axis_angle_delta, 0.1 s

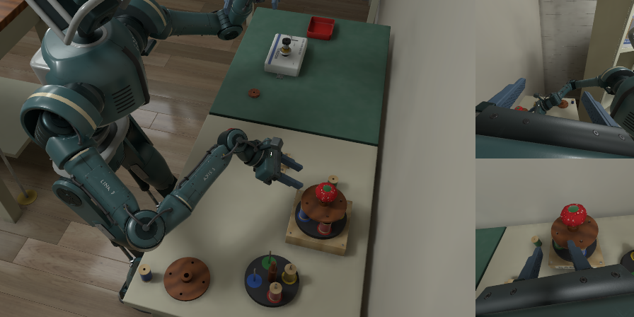R 594 -58 992, 81 16 -57, 19 -98 0, 50. L 404 157 1335, 10 -99 -7, -97 -8 -23, 110. Base. Camera 649 -834 1947, -18 63 -76, 96 27 0

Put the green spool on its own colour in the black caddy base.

right position: 3.0 4.5 0.0; rotation: 0.27 -0.92 -0.28 1.1
left position: 0.0 0.0 0.0
base: 0.0 0.0 0.0
